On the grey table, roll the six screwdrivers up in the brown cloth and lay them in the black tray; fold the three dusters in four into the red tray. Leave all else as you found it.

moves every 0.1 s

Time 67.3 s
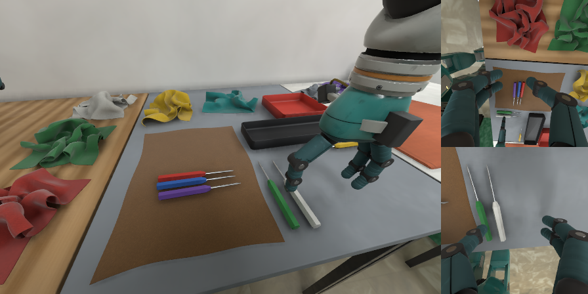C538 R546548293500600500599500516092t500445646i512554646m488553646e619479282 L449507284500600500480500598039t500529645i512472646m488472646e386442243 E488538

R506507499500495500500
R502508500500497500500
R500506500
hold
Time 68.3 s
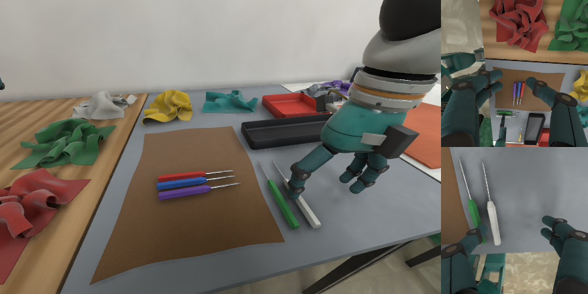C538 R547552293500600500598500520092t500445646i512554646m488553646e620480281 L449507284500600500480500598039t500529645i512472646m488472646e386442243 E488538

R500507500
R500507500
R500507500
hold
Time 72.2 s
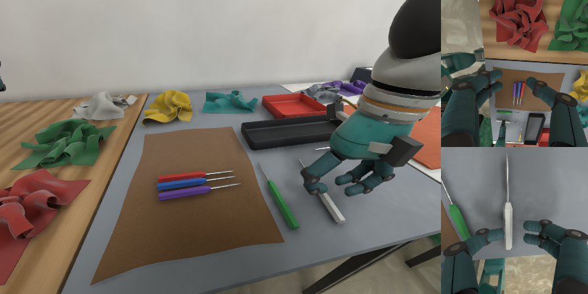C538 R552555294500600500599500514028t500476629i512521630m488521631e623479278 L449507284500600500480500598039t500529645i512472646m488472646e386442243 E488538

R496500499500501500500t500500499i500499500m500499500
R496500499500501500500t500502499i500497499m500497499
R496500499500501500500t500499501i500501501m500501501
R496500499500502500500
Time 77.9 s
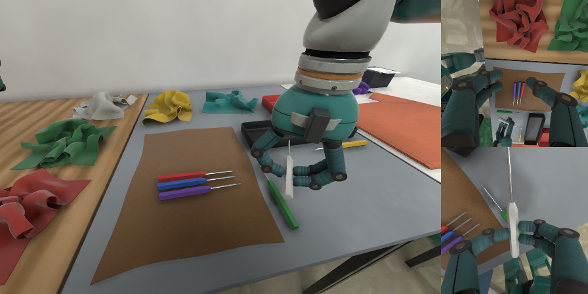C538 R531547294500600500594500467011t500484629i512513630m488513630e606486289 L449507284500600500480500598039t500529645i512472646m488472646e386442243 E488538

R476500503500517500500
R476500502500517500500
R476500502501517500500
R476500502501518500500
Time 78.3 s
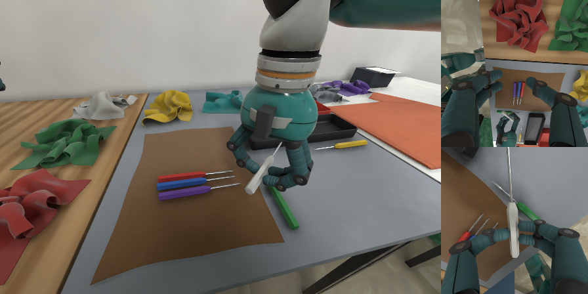C538 R519547295501600500581500441011t500484629i512513630m488513630e595490293 L449507284500600500480500598039t500529645i512472646m488472646e386442243 E488538

R476500502500518501500
R476500502500517500500
R476500502500517500500
R476501502500517500500
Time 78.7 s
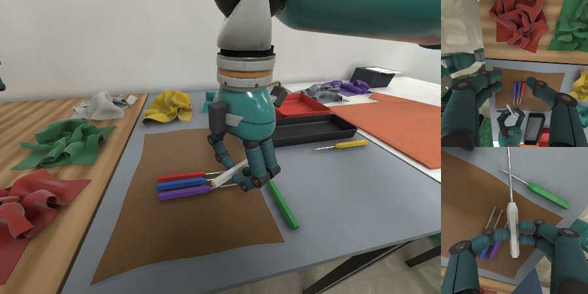C538 R509547296500600500562500422011t500484629i512513630m488513630e585493295 L449507284500600500480500598039t500529645i512472646m488472646e386442243 E488538

R477501502500517500500
R476500502501517500500
R476500502501517500500
R476501502500517500500
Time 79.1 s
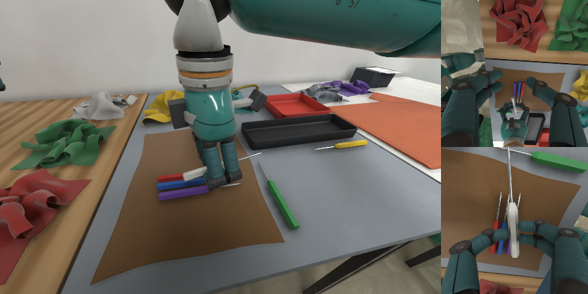C538 R500548297500600500543500410011t500484629i512513630m488513630e574496296 L449507284500600500480500598039t500529645i512472646m488472646e386442243 E488538

R476503501500517500500
R477507500500514500500
R479510499500510501500
R484512499500506501500
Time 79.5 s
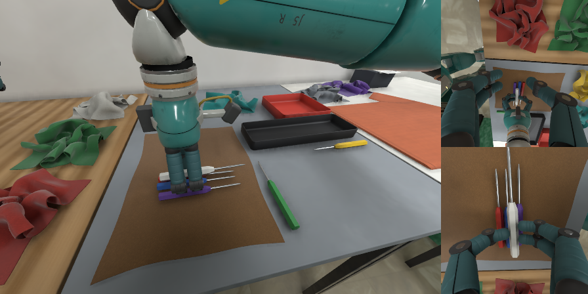C538 R489551297500600500522500402011t500484629i512513630m488513630e564498295 L449507284500600500480500598039t500529645i512472646m488472646e386442243 E488538

R489513499
R494512499
R498509499501500500500
R500505500
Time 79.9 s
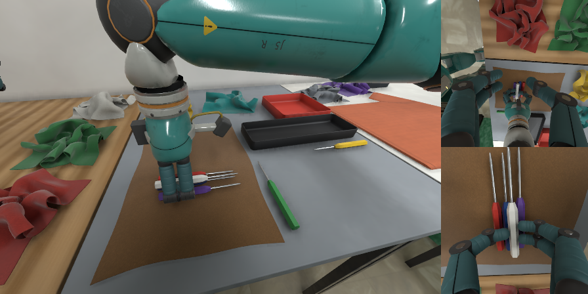C538 R486555297500600501520501402011t500484629i512513630m488513630e561500294 L449507284500600500480500598039t500529645i512472646m488472646e386442243 E488538

R501502500500500500500
hold
hold
Rt500502499m500498500
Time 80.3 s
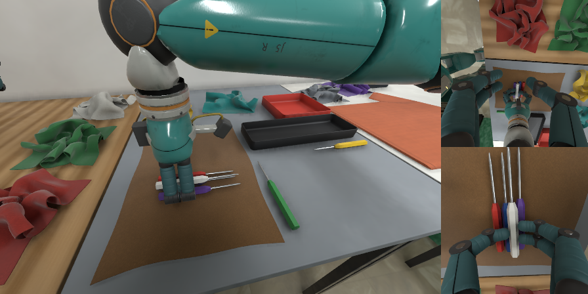C538 R487556297500600500520500402012t500484629i512513630m488513630e562501294 L449507284500600500480500598039t500529645i512472646m488472646e386442243 E488538

Rt500501500i500499500m500499500
Rt500499500i500501500m500501500
Rt500498500i500502500m500502500
Rt500496500i500504500m500504500
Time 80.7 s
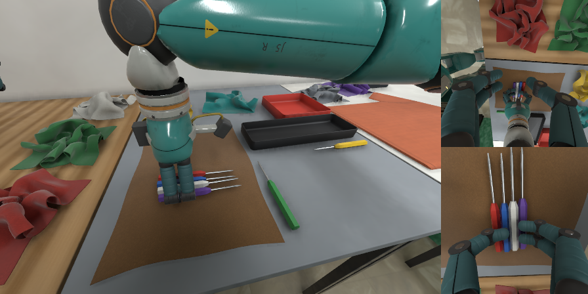C538 R487556297500600500520500402013t500483629i512514630m488514631e562501294 L449507284500600500480500598039t500529645i512472646m488472646e386442243 E488538

Rt500495500i500507500m500507500
Rt500496500
hold
Ri500502500
hold
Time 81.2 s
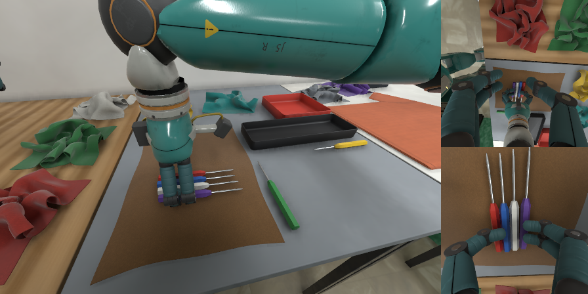C538 R487556297500600500520500402025t500478629i512521631m488521631e562501294 L449507284500600500480500598039t500529645i512472646m488472646e386442243 E488538

hold
hold
R500493500
R501486500
R504483500500498500500
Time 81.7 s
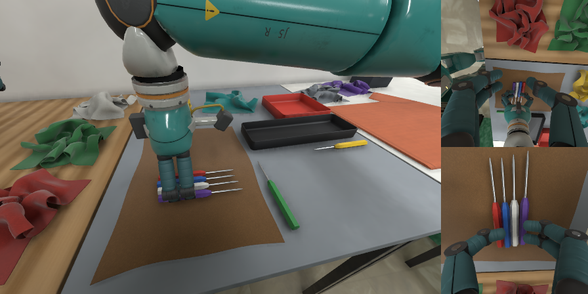C538 R487552297500600500521500402026t500478629i512521631m488521631e562499294 L449507284500600500480500598039t500529645i512472646m488472646e386442243 E488538

R507483499500495500500
R511487498500490500500
R514493498500485500500
R516497498499482500500
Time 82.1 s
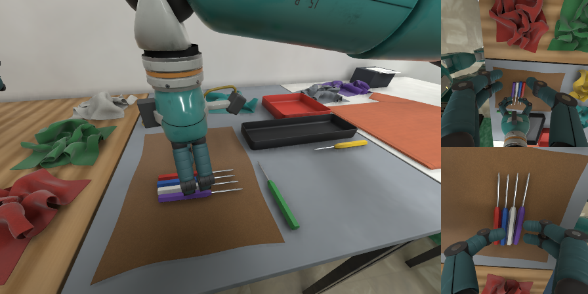C538 R491547296500600501534501406026t500478629i512521631m488521631e566496296 L449507284500600500480500598039t500529645i512472646m488472646e386442243 E488538

R516499497499482500500
R516501497500483500500
R517501497500483500500
R517500497500482500500
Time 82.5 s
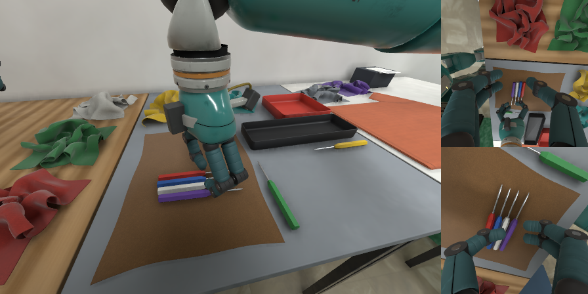C538 R499547295500600500558500419026t500478629i512521631m488521631e574494296 L449507284500600500480500598039t500529645i512472646m488472646e386442243 E488538

R517500497500482500500
R517500497500483500500
R517500498500483500500
R517500498500482500500
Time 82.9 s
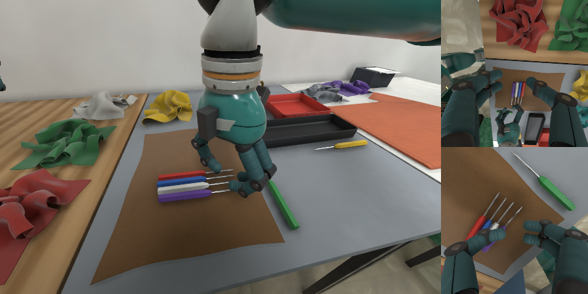C538 R507547294500600501580501440026t500478629i512521631m488521631e581492296 L449507284500600500480500598039t500529645i512472646m488472646e386442243 E488538

R517501497499482500500
R517501497499483499500
R516500497500483500500
R516500497500482500500
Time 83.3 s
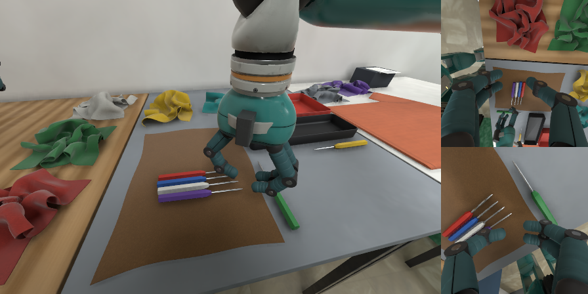C538 R514547292500600500593500463026t500478629i512521631m488521631e588490295 L449507284500600500480500598039t500529645i512472646m488472646e386442243 E488538

R517500497500482500500
R517500498500483500500
R517500498500483500500
R517500497500482500500
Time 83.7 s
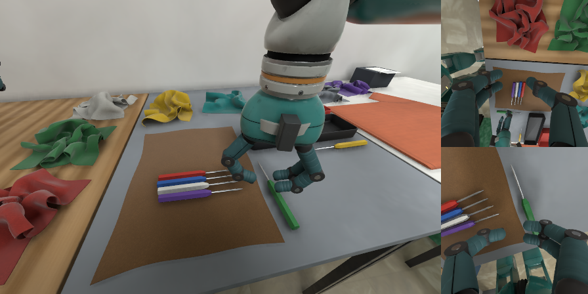C538 R521547292500600500599500486026t500478629i512521631m488521631e596487294 L449507284500600500480500598039t500529645i512472646m488472646e386442243 E488538

R517501497500482500500
R516503497500483500500
R513505498499484500500
R510507498499487500500
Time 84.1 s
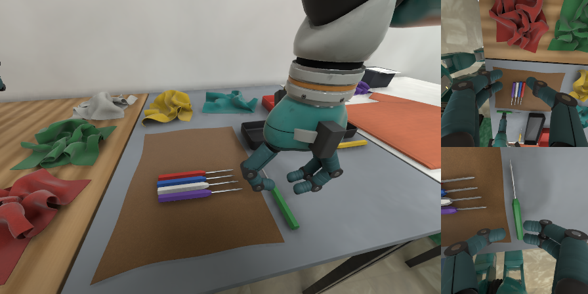C538 R528549290500600500599500514026t500478629i512521631m488521631e602485291 L449507284500600500480500598039t500529645i512472646m488472646e386442243 E488538

R507509499500492500500
R503509500501496500500
R501509500500498500500
R500506500
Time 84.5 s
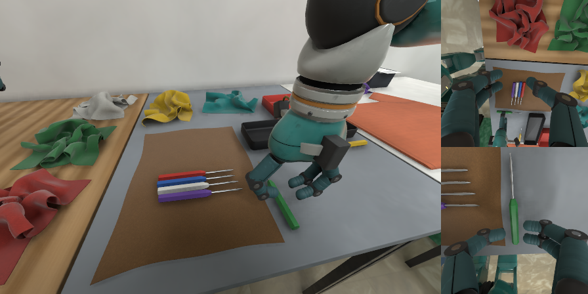C538 R529553290500600500598500521026t500478629i512521631m488521631e604486290 L449507284500600500480500598039t500529645i512472646m488472646e386442243 E488538

hold
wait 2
R500502500
R500504500
R500507499
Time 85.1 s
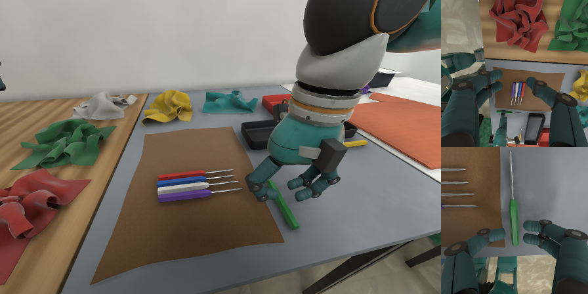C538 R529554290500600500598500520026t500478629i512521631m488521631e604487290 L449507284500600500480500598039t500529645i512472646m488472646e386442243 E488538

R499509499
R500510500
R500510501
R500509500
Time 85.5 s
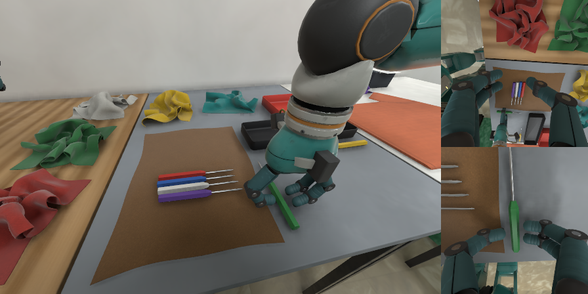C538 R529558290500600500598500520026t500478629i512521631m488521631e603489289 L449507284500600500480500598039t500529645i512472646m488472646e386442243 E488538

R500507500
R500504500
R500503500
hold
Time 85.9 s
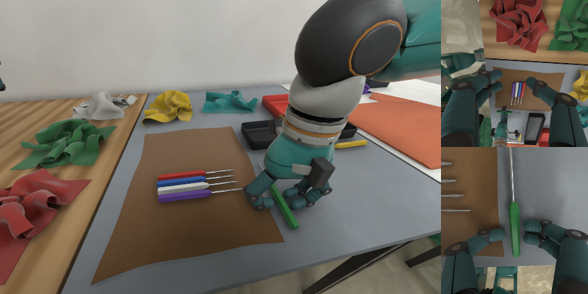C538 R529560290500600500598500520025t500478629i512521630m488521630e603490289 L449507284500600500480500598039t500529645i512472646m488472646e386442243 E488538

hold
Rt500505500i500496500m500496500
Rm500495500
Rt500505500i500496500
Rt500503501i500496501m500496501
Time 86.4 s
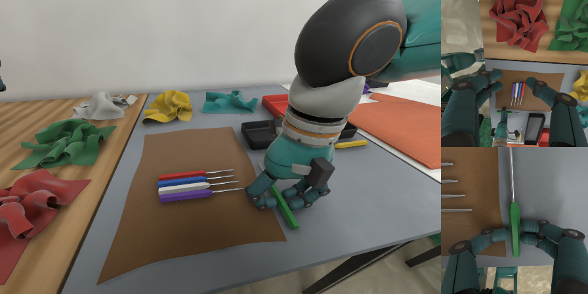C538 R529560290500600500598500520016t500483629i512517630m488516630e603490289 L449507284500600500480500598039t500529645i512472646m488472646e386442243 E488538

Ri500496501m500496501
Rt500502501i500496501m500495501
Rt500498500i500495500m500498500
Rt500500499i500499499m500499499
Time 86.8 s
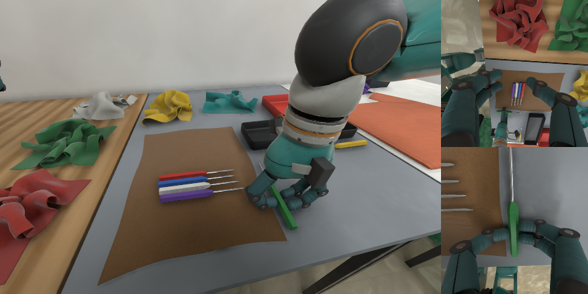C538 R529560290500600500598500520013t500483629i512513631m488513631e603490289 L449507284500600500480500598039t500529645i512472646m488472646e386442243 E488538

Rt500503498i500497498m500497498
Ri500498499
hold
hold
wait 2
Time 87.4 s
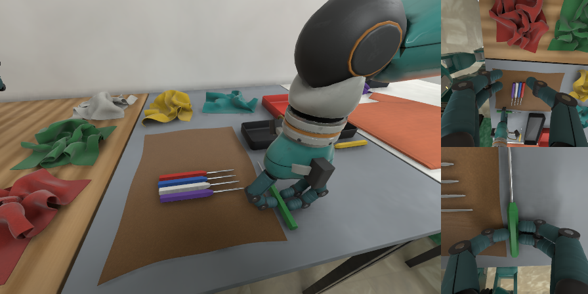C538 R529560290500600500598500520012t500484628i512513630m488513630e603490289 L449507284500600500480500598039t500529645i512472646m488472646e386442243 E488538

R500498500
R500494500
R500492500
R500491500
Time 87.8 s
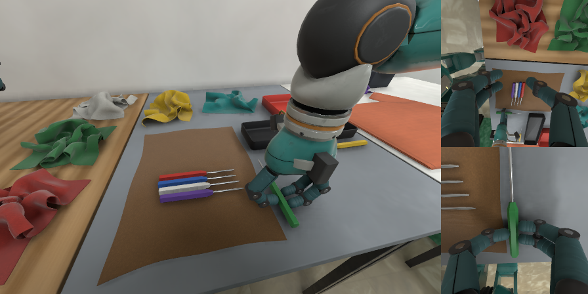C538 R529558290500600500598500520012t500484629i512513630m488513630e603489289 L449507284500600500480500598039t500529645i512472646m488472646e386442243 E488538

R500491500
R500491500
R500492500
R500492500
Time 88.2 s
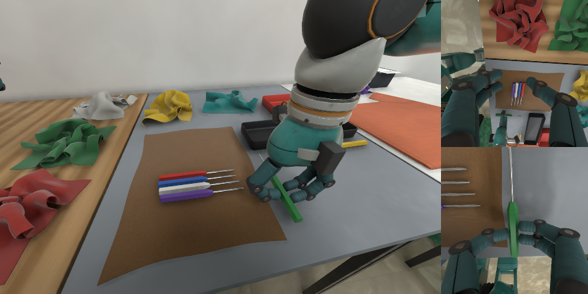C538 R529554290500600500598500520012t500484629i512513630m488513630e604487290 L449507284500600500480500598039t500529645i512472646m488472646e386442243 E488538

hold
hold
R500500500
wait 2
R497496501500504500500
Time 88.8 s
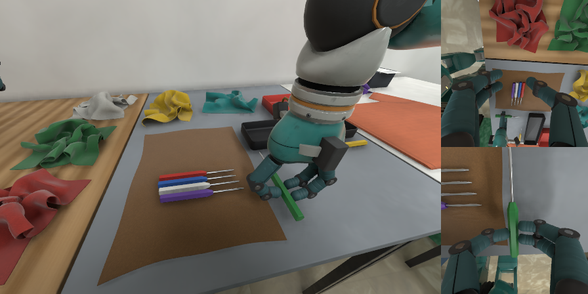C538 R529553290500600500598500520012t500484629i512513630m488513630e604486290 L449507284500600500480500598039t500529645i512472646m488472646e386442243 E488538

R494492501500508500500
R490490502500512500500
R487490502500516500500
R485492502500517499500
